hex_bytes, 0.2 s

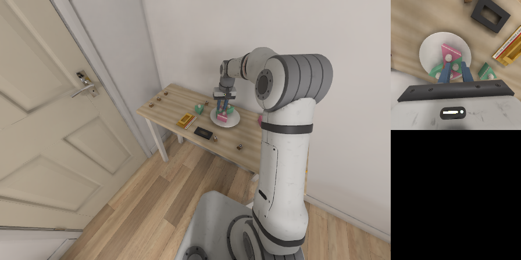R 150 502 572, 0 100 1, -100 0 -5, 25. Base. Camera 1409, 0 78 63, 100 0 0

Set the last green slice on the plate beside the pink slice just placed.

6DE9BB7C77F47FD889C56800800800
